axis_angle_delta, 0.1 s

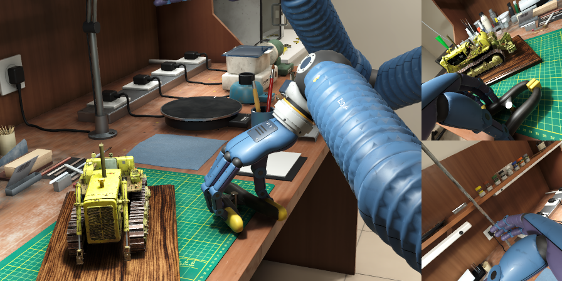R 557 -667 336, 97 -15 -20, -16 -99 0, 116, tips 15 -27 139, 23 111 142, 6 111 142, -11 111 137. L 535 -381 30, 6 -19 -98, -100 3 -7, 67, tips 14 4 142, 23 -77 142, 6 -79 142, -11 -81 138. Camera 903 407 442, -35 -87 -33, -92 39 -4

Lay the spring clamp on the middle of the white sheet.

right position: 0.0 0.0 0.0; rotation: -0.48 -0.88 -0.05 0.1
left position: -0.6 -1.2 2.6; rotation: 0.11 -0.11 -0.99 3.8; gripper: 5.3; thumb: 0.0 -1.6 0.3; index: -0.1 0.8 -0.1; middle: 0.0 0.5 -0.1; ring: 0.0 0.3 -0.1
